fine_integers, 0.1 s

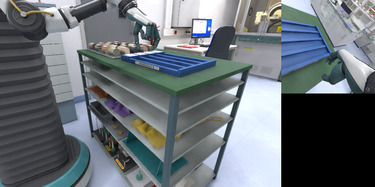R 508 -442 985, 0 0 -100, 72 -70 0, 38, tips 15 20 124, 24 73 125, 6 73 125, -10 40 66, -21 39 60. Base. Camera 176 -968 1060, 46 79 -41, 86 -51 1
50761,-44246,98467,-28936,-12206,-28,3839,1507,1993,12433,2356,7337,12542,601,7326,12533,-984,4005,6627,-2131,3923,5977,0,0,0

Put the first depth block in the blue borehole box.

50698,-44198,98546,-28938,-12206,-24,3875,1520,1953,12446,2378,7379,12470,599,7343,12538,-924,4008,6632,-2064,3881,5978,102,-207,114
